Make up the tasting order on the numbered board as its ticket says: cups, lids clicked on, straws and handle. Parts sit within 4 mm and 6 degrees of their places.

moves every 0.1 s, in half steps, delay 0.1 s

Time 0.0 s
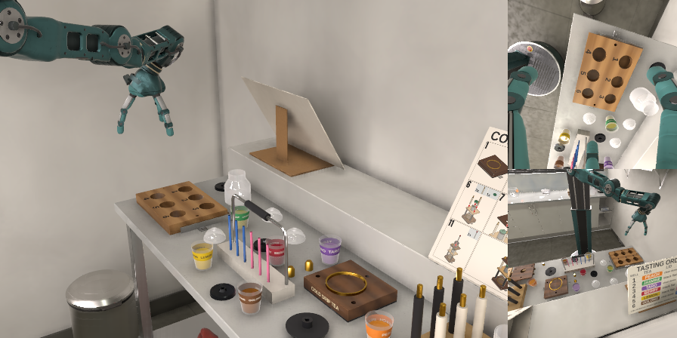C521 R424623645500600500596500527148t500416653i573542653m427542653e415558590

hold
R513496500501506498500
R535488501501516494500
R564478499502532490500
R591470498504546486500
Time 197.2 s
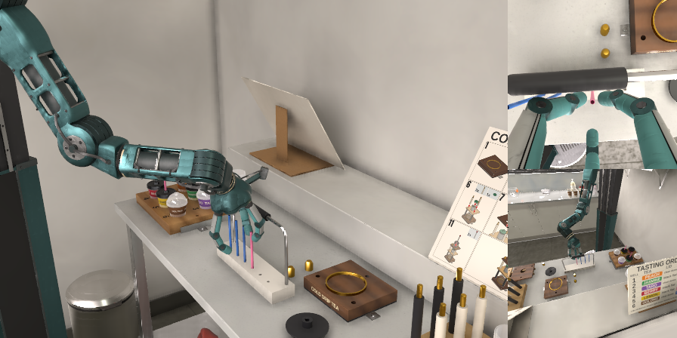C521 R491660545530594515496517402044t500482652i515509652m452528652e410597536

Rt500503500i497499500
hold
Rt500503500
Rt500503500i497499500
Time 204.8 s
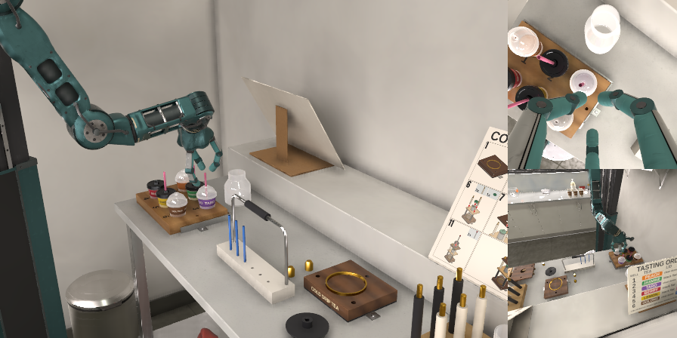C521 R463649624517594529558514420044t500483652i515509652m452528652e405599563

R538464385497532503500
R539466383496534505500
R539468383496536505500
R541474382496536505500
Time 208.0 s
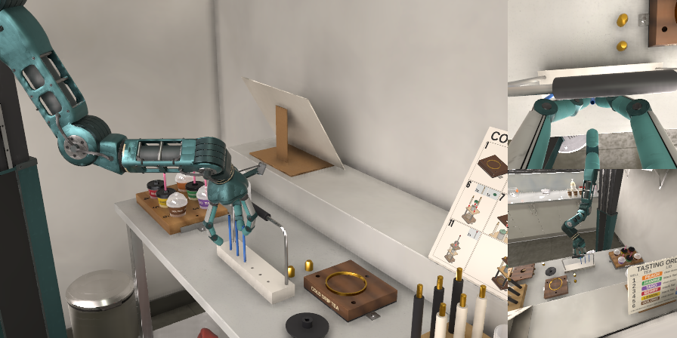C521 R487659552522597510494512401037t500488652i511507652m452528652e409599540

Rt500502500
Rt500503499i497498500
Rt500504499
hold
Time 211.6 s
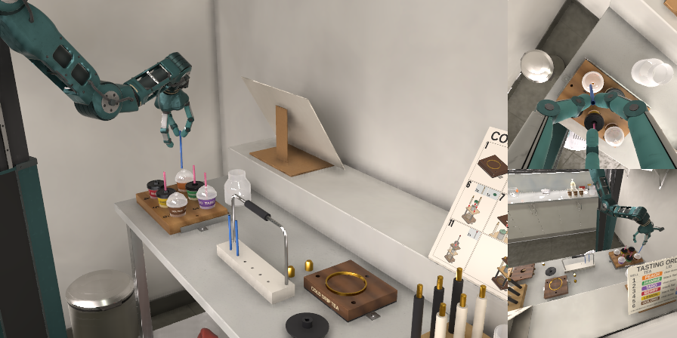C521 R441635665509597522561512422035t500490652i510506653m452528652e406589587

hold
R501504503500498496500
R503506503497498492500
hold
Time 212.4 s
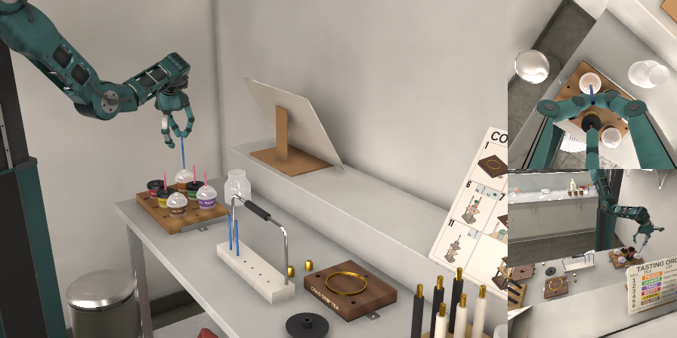C521 R442636665513597521562509422035t500490652i510506653m452528652e405589587

R498506499
R498508499
R500512500
R500528500
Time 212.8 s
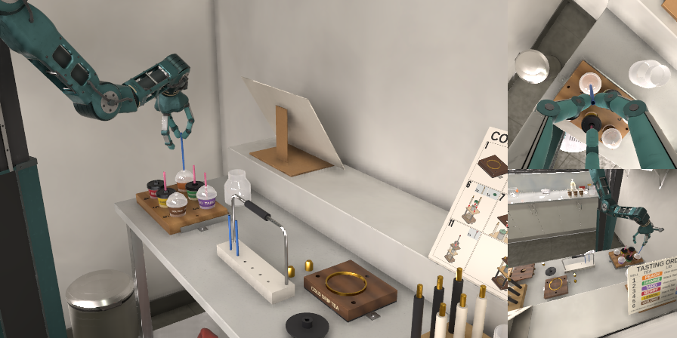C521 R441637665513597521562509422035t500490652i510506653m452528652e405589587

R500544500
R498564499
R500574500499500497500
R500564500
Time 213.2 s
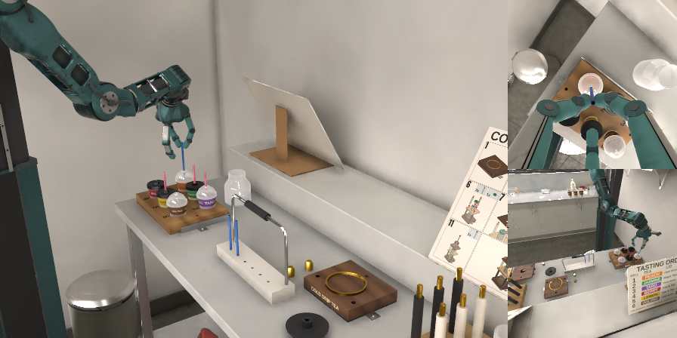C521 R441647665512597521562509422035t500490652i510506653m452528652e405589587

R499544502
R500522500
hold
R499500497
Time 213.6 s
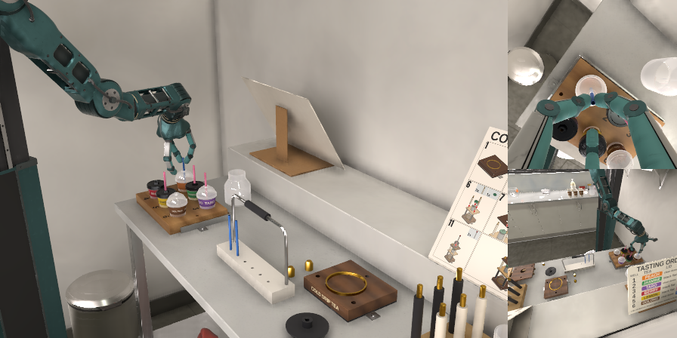C521 R441657665514597520562508422035t500490652i510506653m452528652e405588589

R498500499
hold
hold
Rt500497499i503501500
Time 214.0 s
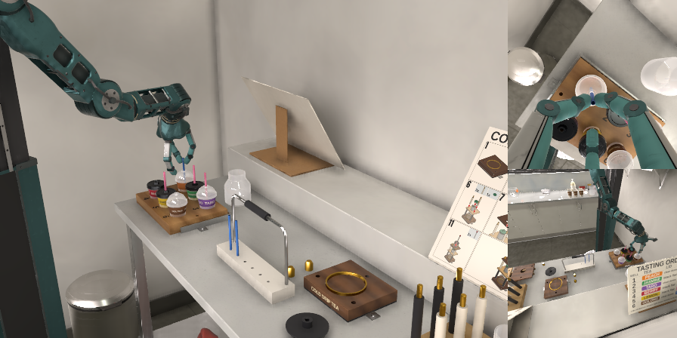C521 R441657665514597520562508422035t500490652i510506653m452528652e405588588

hold
Rt500497499
Rt500497499i503501500
Rt500495501
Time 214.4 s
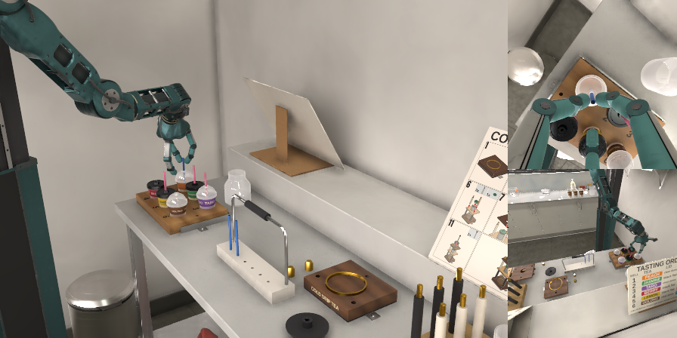C521 R441657665514597520562508422038t500487651i512507653m452528652e405588588

Ri503501500
hold
hold
hold
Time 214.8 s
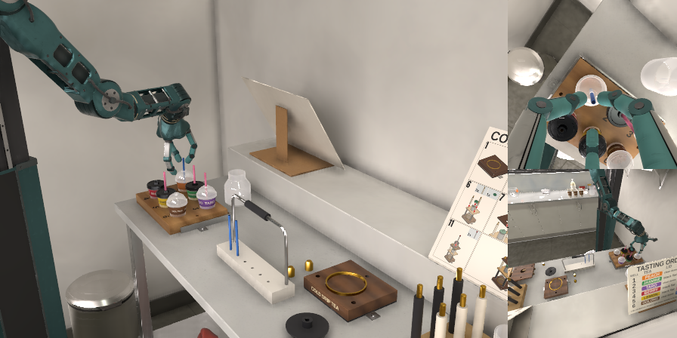C521 R441657665514597520562508422044t500483652i515508653m452528652e405588588

R500484500i501500499
R502470496
R506472483500502500500
R514480465499506502500
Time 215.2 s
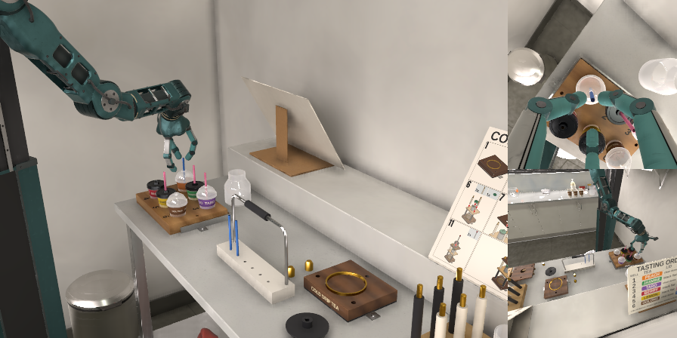C521 R442654665514597521562508422044t500482652i515509652m452528652e405589588

R525482437499510502500
R535480410502514501500
R541480391502520501500
R545482384499522502500
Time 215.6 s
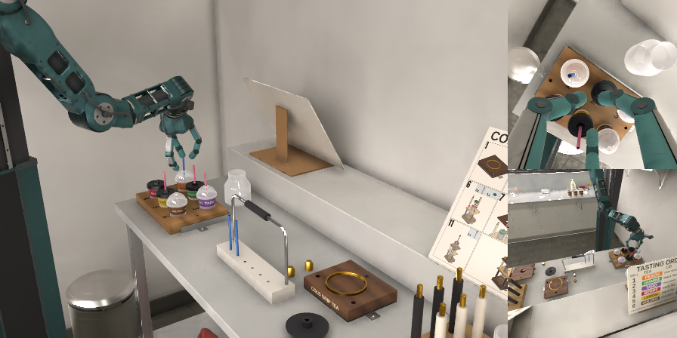C521 R447649652514597520556509418045t500482652i516509652m452528652e403595578

R546484382499524502500
R547484385499526502500
R547484385499526502500
R547484383500526500500
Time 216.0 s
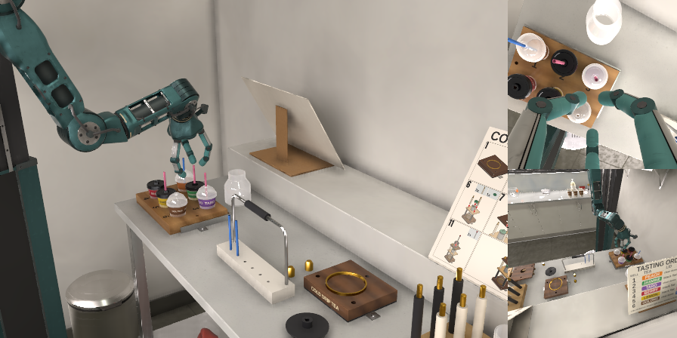C521 R456645627516597518541510409045t500482652i516509652m452528652e400600564

R546486382500528500500
R546486382499528502500
R547484383499528502500
R547486383500526500500
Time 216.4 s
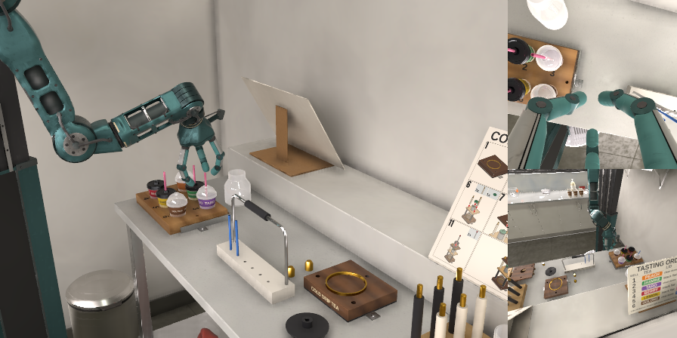C521 R466642601519597515521511403045t500482652i516509652m452528652e398602554

R547494385500524500500
R545506389500522500500
R541526398500518500500
R537542411499516502500
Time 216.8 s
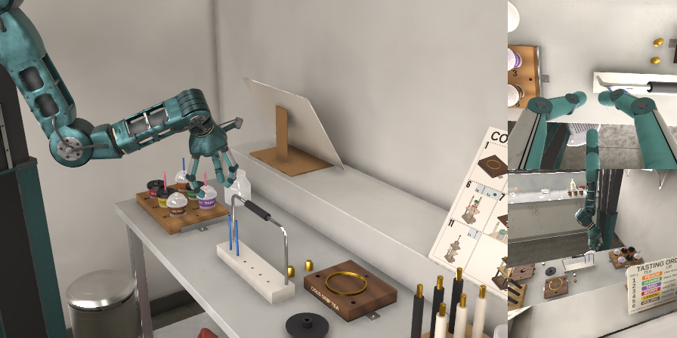C521 R476641576521597513503512401045t500482652i516509652m452528652e401602547

R528540436498510499500
R517532459498506499500
R507516481
R501504494
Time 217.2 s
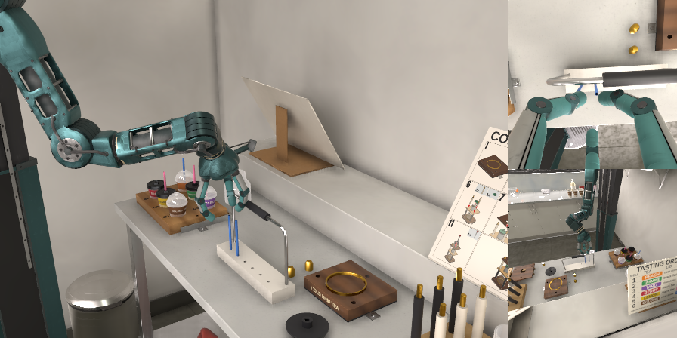C521 R482649561522597511495513401045t500482652i516509652m452528652e404601543

hold
hold
R500520500
R500540500
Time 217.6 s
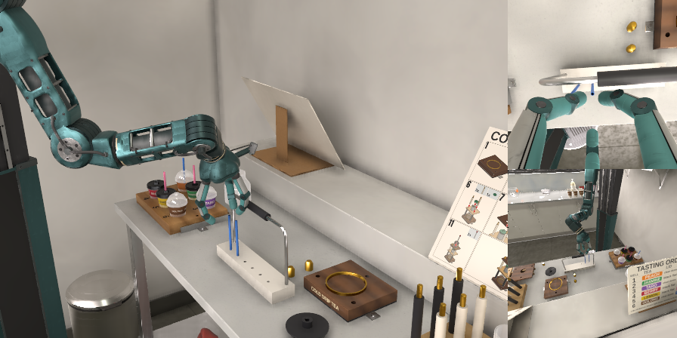C521 R483649560522597511495512401045t500482652i516509652m452528652e404601543

R500544500
R500538500
R500524500
hold
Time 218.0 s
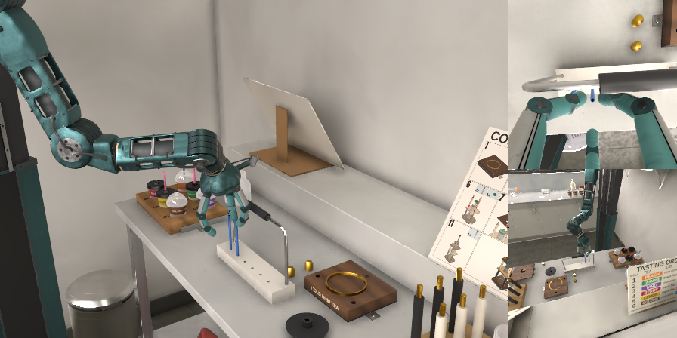C521 R483658560522597511495512401045t500482652i516509652m452528652e404601543

hold
hold
Rt500503500i497499500
hold
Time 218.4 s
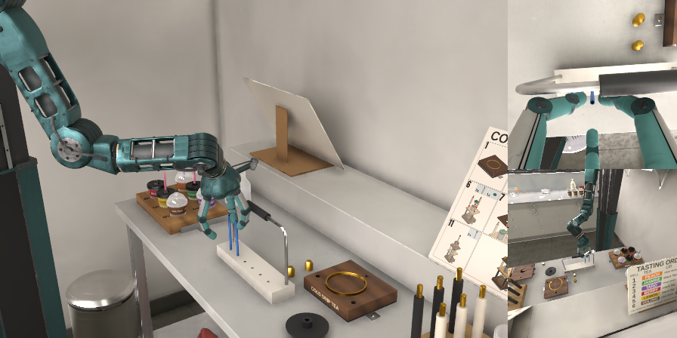C521 R483659560522597511495512401045t500482652i516509652m452528652e404601543

Rt500503500
Rt500503500i497499500
Rt500503500
Rt500504500i497499500
